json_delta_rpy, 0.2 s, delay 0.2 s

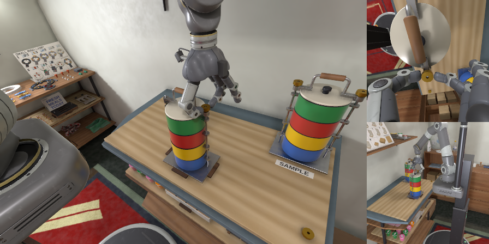R 467 -188 292, 0 0 -100, 97 -24 0, 26, tips 0 -26 158, 30 105 171, 0 23 159, -30 106 171. Base. Camera 115 -411 582, 58 52 -62, 60 -79 -11

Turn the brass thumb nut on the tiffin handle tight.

{"arm": {"position": {"x": 0.7, "y": 0.8, "z": -0.7}, "rotation": {"roll": 0.0, "pitch": -0.1, "yaw": 22.5}, "grip": 0.13, "thumb": {"thumb_x": 0.0, "thumb_y": 2.6, "thumb_z": -0.8}, "index": {"index_x": 0.0, "index_y": 19.6, "index_z": -13.8}, "middle": {"middle_x": 0.0, "middle_y": -2.1, "middle_z": 0.1}, "ring": {"ring_x": 0.0, "ring_y": 18.4, "ring_z": -12.8}}}
